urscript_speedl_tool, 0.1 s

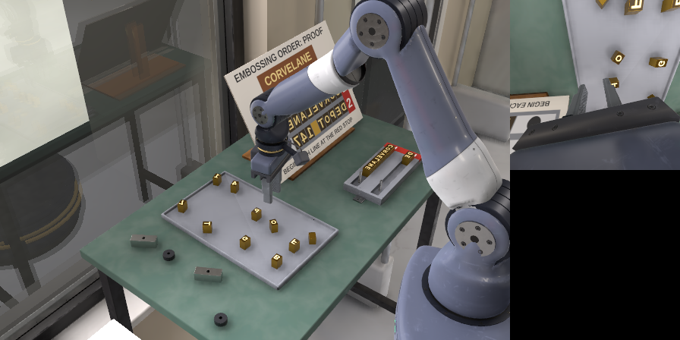R 27 810 1001, 1 100 1, -46 1 -89, 32. Base. Camera 874, -1 60 80, 100 2 0

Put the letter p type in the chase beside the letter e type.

speedl(in_tool([-0.043, 0.086, 0.024, -0.05, -0.06, 0.27]), a=5)
rq_move(180)
set_base([0.000, 0.000, 0.00])
